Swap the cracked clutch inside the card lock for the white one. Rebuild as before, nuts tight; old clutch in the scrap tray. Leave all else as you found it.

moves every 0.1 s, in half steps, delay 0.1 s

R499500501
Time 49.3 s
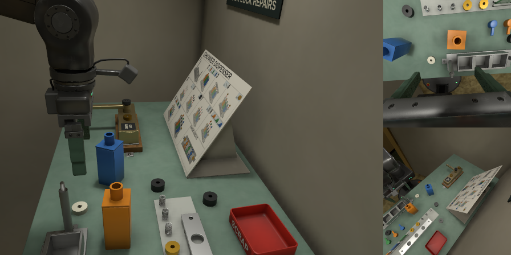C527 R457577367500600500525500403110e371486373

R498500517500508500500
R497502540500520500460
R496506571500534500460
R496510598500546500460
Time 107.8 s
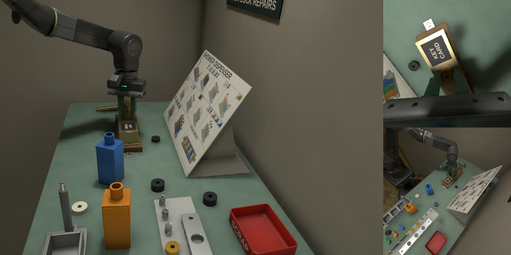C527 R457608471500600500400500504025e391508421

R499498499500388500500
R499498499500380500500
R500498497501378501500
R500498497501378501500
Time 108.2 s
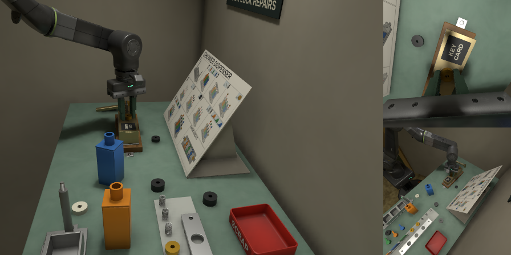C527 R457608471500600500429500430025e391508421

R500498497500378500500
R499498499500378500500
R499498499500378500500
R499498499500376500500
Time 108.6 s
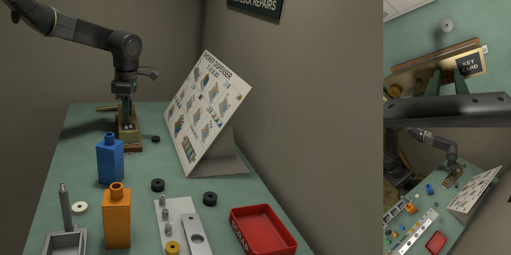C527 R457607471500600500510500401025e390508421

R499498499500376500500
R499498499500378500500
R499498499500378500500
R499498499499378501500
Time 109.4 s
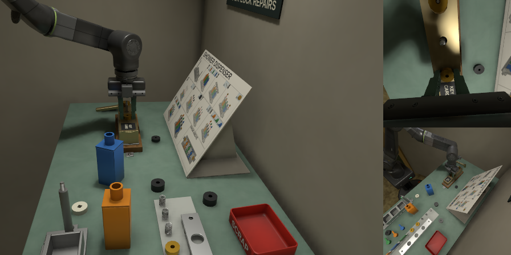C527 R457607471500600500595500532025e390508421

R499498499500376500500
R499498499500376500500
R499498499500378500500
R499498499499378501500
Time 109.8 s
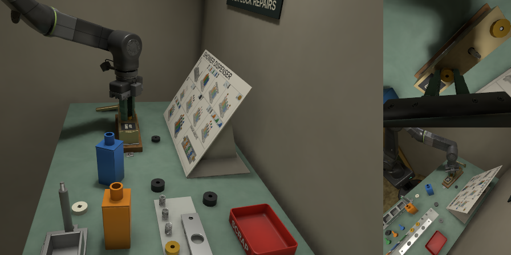C527 R457607471500600500533500594025e390508421

R499498499500380500500
R499498499500396500500
R499498499500420500512
R499498499500454500500
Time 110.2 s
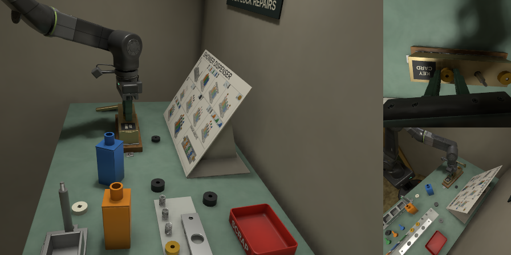C527 R457607471500600500455500590025e391508421

hold
hold
R498498496500500500500
hold
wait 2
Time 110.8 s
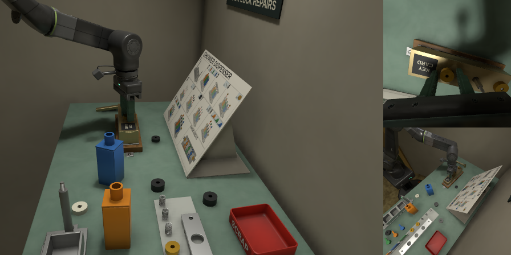C527 R457607471500600500444500583037e391508421

R499498499500530500500
R499498499500560500500
R497498497500586500500
R497498497500604500500
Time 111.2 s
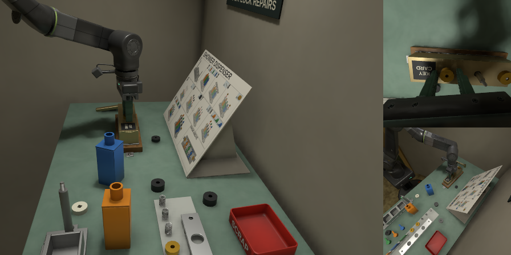C527 R457607471500600500470500595037e391508421

R499498499500612500500
R500498497500614500500
R500498497500614500500
R499498499500614500500
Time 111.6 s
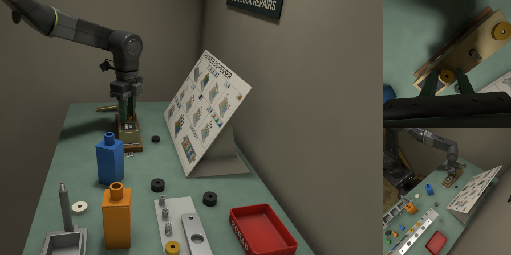C527 R457607471500600500549500587037e391508421

R499498499499614499500
R497498497499614499500
R497498497500614500500
R500498497501614499500
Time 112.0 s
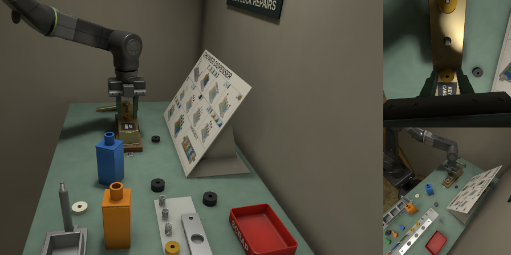C527 R457607471500600500599500512037e391508421

R500498497500614500500
R499498499500614500500
R499498499500614500500
R499498499500614500500
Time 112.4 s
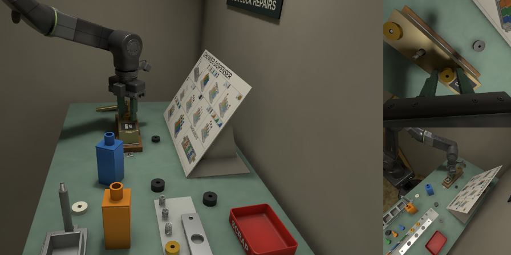C527 R457607471500600500575500434037e391508421

R498498496500614500500
R498498496500614500500
R499498499500614500500
R499498499500614500500
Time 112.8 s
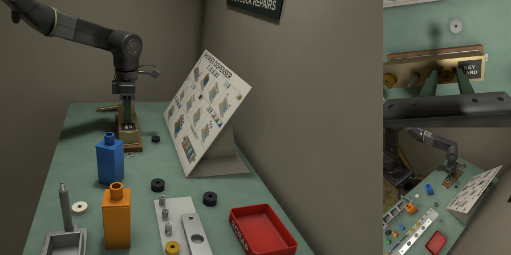C527 R457607471500600500501500400037e391508421

R499498499500614500500
R500498497500612500500
R500498497500596500500
R497498497499576499463
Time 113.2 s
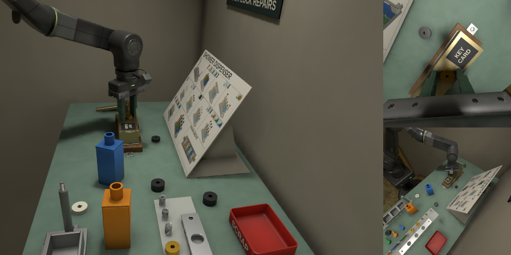C527 R457607471499600500435500424037e391508421

R497498497499544499500
hold
hold
hold
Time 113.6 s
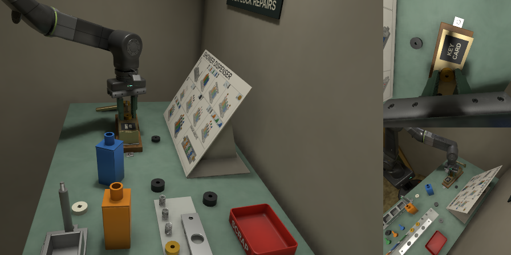C527 R457607471500600499417500444026e391508421

hold
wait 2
R500498497501472501500
R500498497501440501500
R500498497501412499500
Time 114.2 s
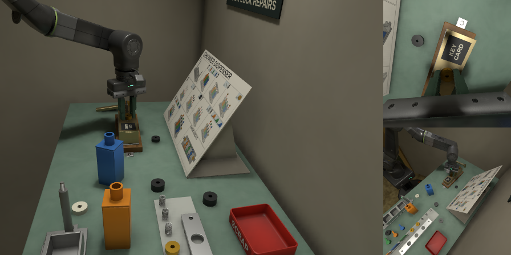C527 R457607471500600500426500433025e391508421

R499498499501396499500
R499498499501388501500
R499498499501386501500
R499498499501386501500
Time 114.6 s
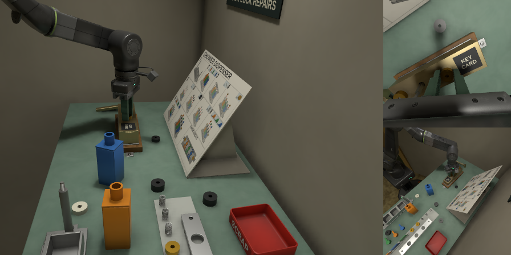C527 R457607471500600500493500400025e391508421

R499498499501386501500
R499498499501386501500
R499498499501386501500
R499498499501386501500
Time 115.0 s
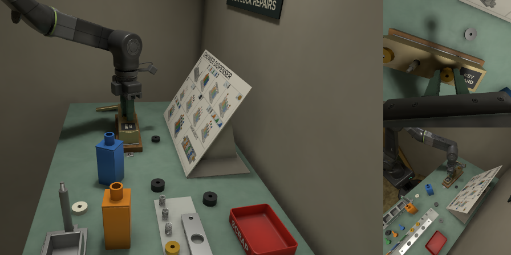C527 R457607471500600500576500435025e390508421

R499498499501384501500
R499498499501384501500
R499498499501386501500
R499498499501386501500
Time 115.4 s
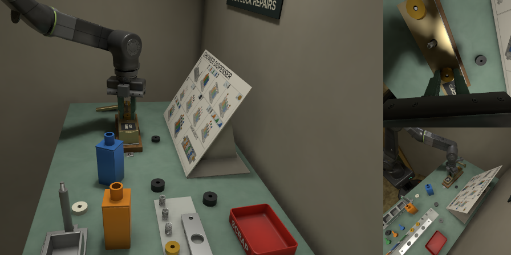C527 R457607471501600500600499504025e390508421

R499498499500386503500
R499498499499386501500
R499498499500386500500
R499498499500386500500
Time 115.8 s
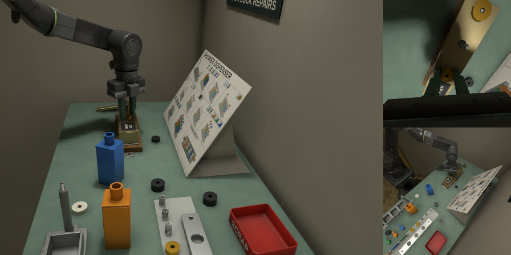C527 R457607471500600500564500577025e390508421

R499498499500386500500
R499498499500386500500
R499498499500388500500
R497498497500404500500
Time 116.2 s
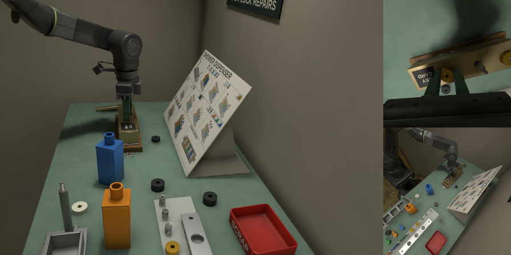C527 R457607471500600500486500599025e390508421

R497498497500424500512
R497498497500456500500
hold
hold
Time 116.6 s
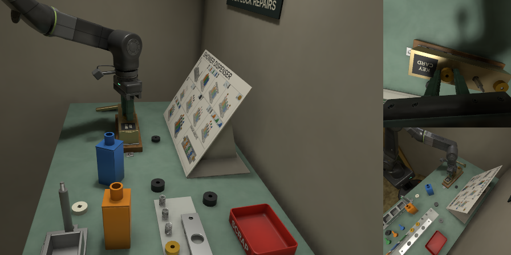C527 R457607471500600500444500583025e390507420

hold
hold
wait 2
R500498497500528500500
R500498497500560500500
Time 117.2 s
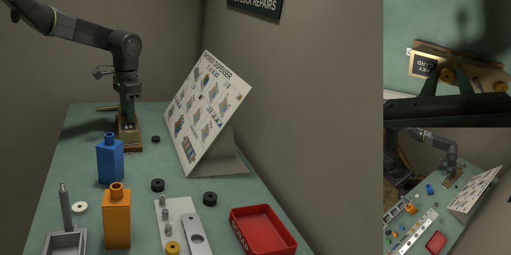C527 R457607471500600500444500583037e390507420

R499498499500588500500
R499498499500604500500
R499498499500612500500
R500498497500614500500
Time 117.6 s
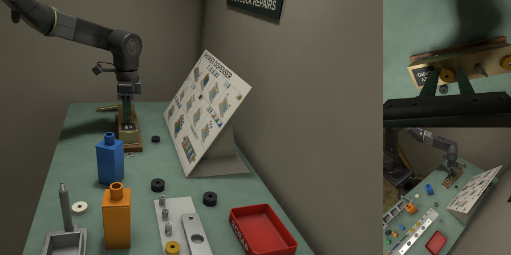C527 R457607471500600500499500600037e390508421

R500498497500614500500
R499498499500614500500
R497498497500614500500
R497498497500614500500
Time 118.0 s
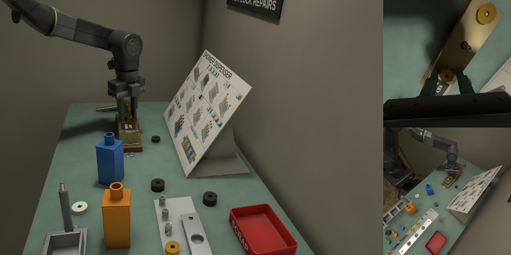C527 R457607471500600500574500568037e391508421

R500498497500614500500
R500498497500614500500
R499498499500614500500
R499498499500614500500
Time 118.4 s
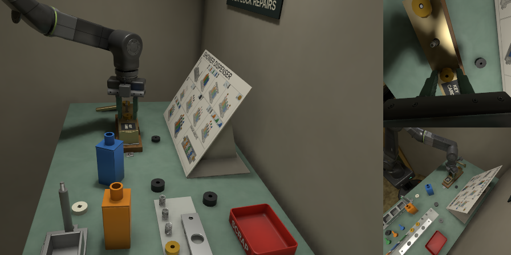C527 R457607471500600500600500490037e391508421

R499498499500614500500
R498498496500614500500
R497498497500614500500
R499498499500614500500
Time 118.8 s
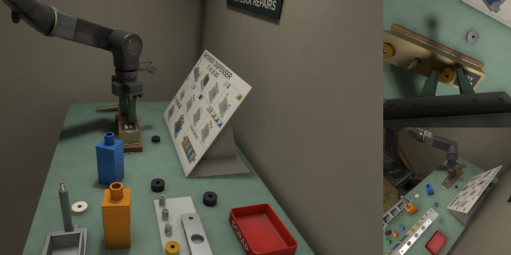C527 R457607471500600500551500414037e390507420

R499498499500614500500
R500498497500614500500
R500498497500614500500
R499498499500610500500
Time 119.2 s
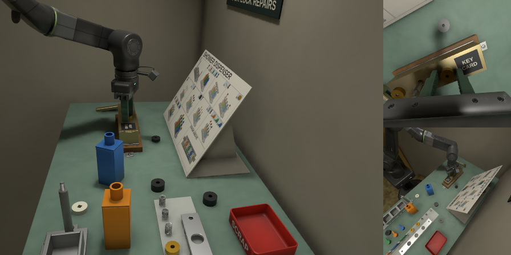C527 R457607471500600500470500405037e391508421

R497498497500596500500
R497498497500576500463
R500498497500544500500
hold
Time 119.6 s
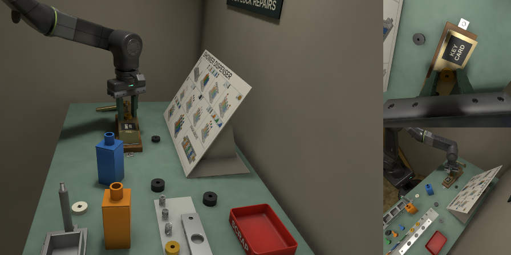C527 R457607471500600500421500438037e391508421

hold
R499498499
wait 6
R497498500
hold
hold
R497498500500472500500
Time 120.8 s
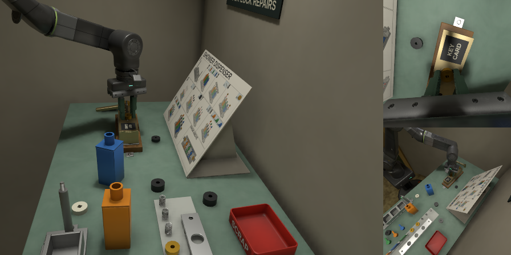C527 R457607471500600500417500444025e391508421

R497498500500440500500
R497498500501414499500
R497498500500396500500
R497498500500388500500
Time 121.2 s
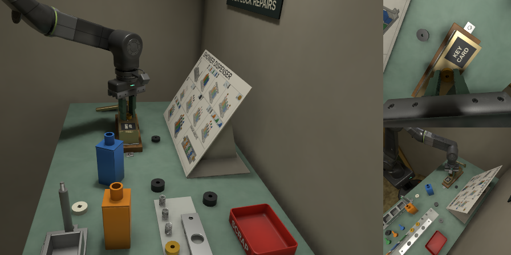C527 R457607471500600500443500418025e391508421

R497498500501386501500
R497498500501386501500
R497498500501386501500
R497498500501386501500
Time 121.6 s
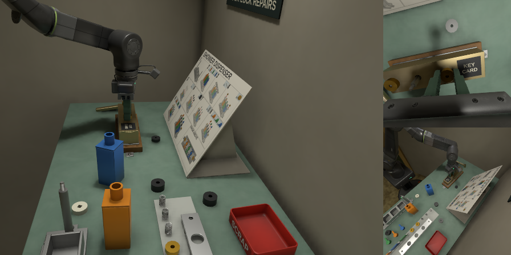C527 R457607471500600500532500405025e390508421

R497498500501386501500
R497498500501384501500
R499498499501384501500
R499498499501386501500
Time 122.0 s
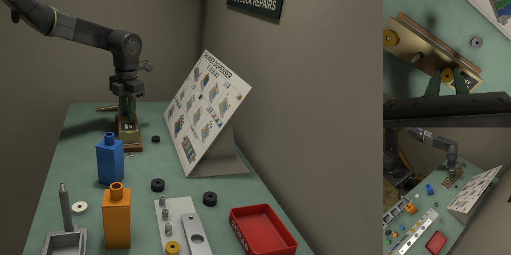C527 R457607471501600500592499460025e390507421

R499498499500386503500
R499498499499388501500
R499498499500388500500
R499498499501386501500
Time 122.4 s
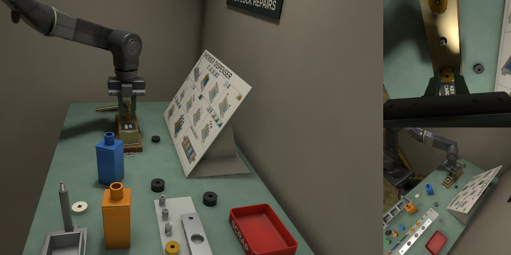C527 R457607471500600500595500531025e390508421

R499498499500386500500
R499498499500388500500
R499498499500388500500
R499498499500388500500
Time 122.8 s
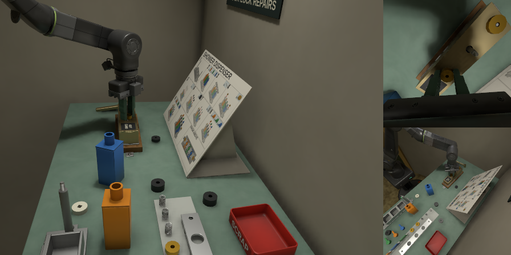C527 R457607471500600500542500591025e390507421

R499498499500390500500
R499498499500404500500
R499498499500424500500
R499494499500458500500
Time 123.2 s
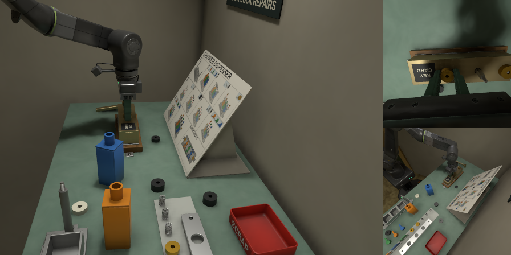C527 R457607471500600500466500594025e390508421

R499492499500486500500
R499492499
hold
hold
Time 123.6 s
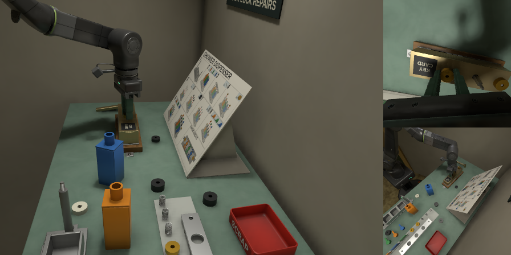C527 R457606471500600500449500586025e390507421

hold
R500472497
R503446497501508501500
R512430489500538500500
R522434482500570500500
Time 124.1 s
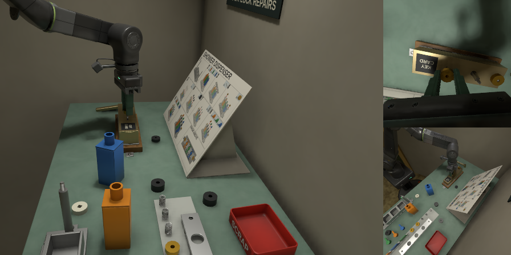C527 R457599471500600500454500589025e389505418

R531460477500592500500
R537492474500604500500
R538516475500610500500
R537528474499612499500
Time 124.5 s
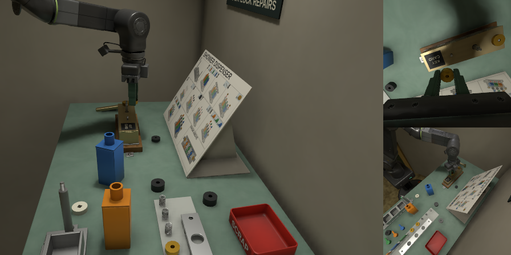C527 R463593467500600500511500599025e391506416

R535536475499610499500
R537542474500610497500
R537548474501610499500
R537554474500612500500
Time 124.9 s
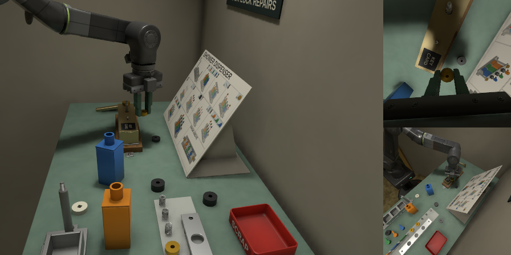C527 R473602461500600500586500552025e399511417

R537560474500612500500
R535562475500608500500
R531562477501598499500
R527560481499582499500
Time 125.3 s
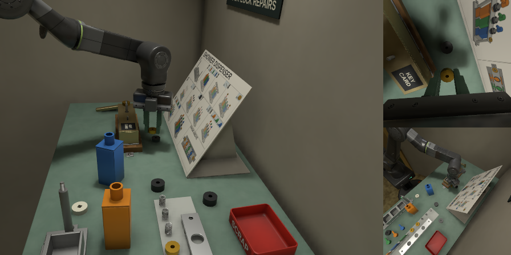C527 R480613457500600500599500483025e405516418

R516550488499552499500
R507536493501524499500
R498518496
R499504499500502500500
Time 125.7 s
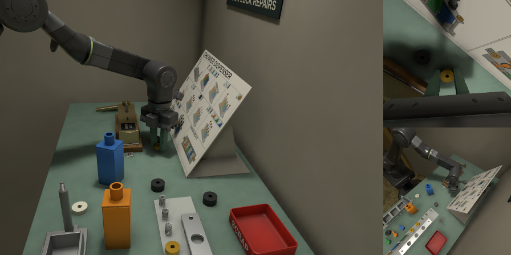C527 R484624454500600500583500445025e410521419

hold
hold
R499498499500500500516
hold
hold
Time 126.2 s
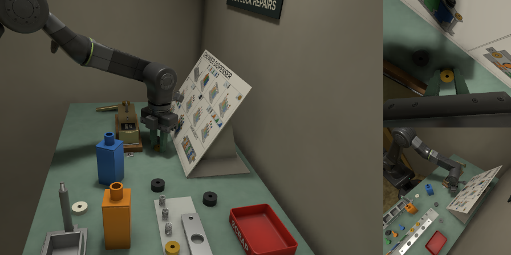C527 R484625454500600500583500444025e411522419

hold
hold
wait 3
R499474499500502500500
R495448503501510501500
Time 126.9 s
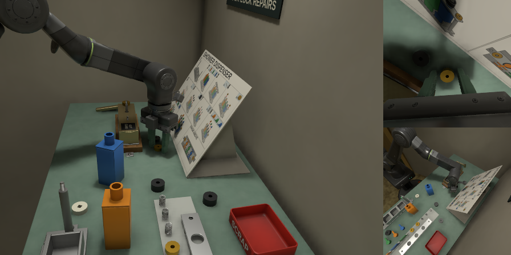C527 R484625454500600500583500444041e411522419

R480426522501540499500
R466418542500574500500
R455420556500596500500
R454430561500606500500
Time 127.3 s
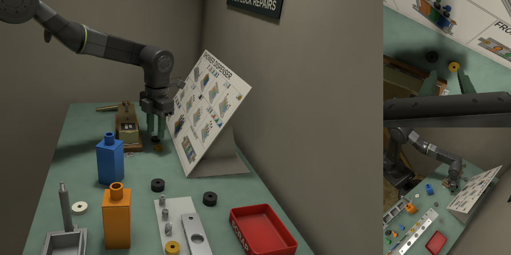C527 R480611459500600500564500423041e405516419

R453442562500610500500
R451450561500610500500
R451458561500610500500
R451464564500610500500
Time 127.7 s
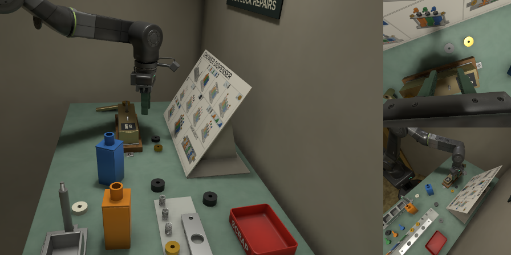C527 R470599473500600500490500401041e397513422

R451474564500610500500
R451480561500610500500
R451490561501610499500
R452500559501610499500
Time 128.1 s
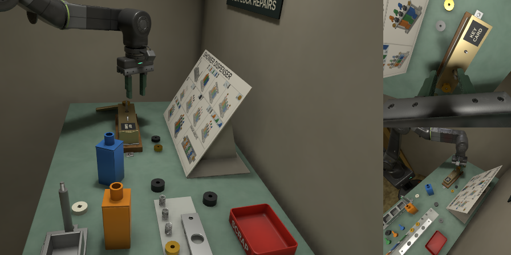C527 R459593488500600499415500447041e391513429

R455514556503602500500
R462522549501588501500
R476516527500552500500
R491504508500520500500
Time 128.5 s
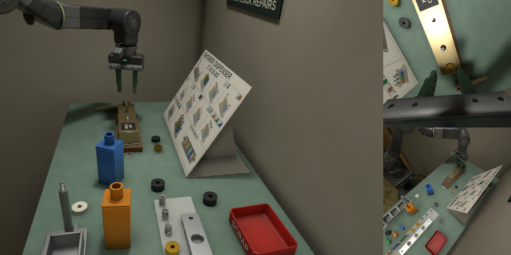C527 R451595499500600500400500507041e388516434

hold
hold
R500518497
R500538497
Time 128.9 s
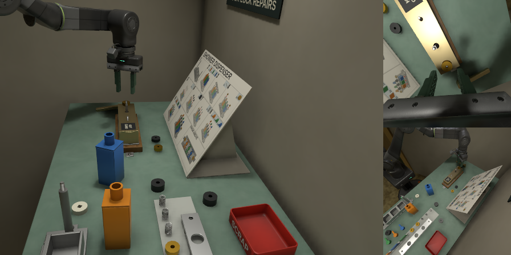C527 R450596500500600500401500516041e388516435

R500544497
R499538499
R497530497
R498522496500500500460
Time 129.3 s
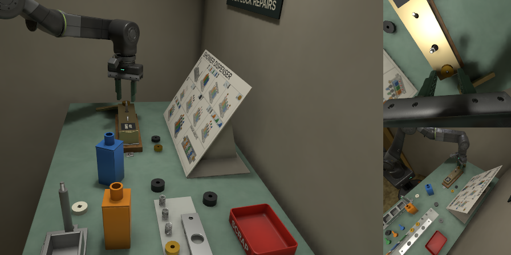C527 R450605500500600500401500516041e389518436

R500510497
hold
hold
hold
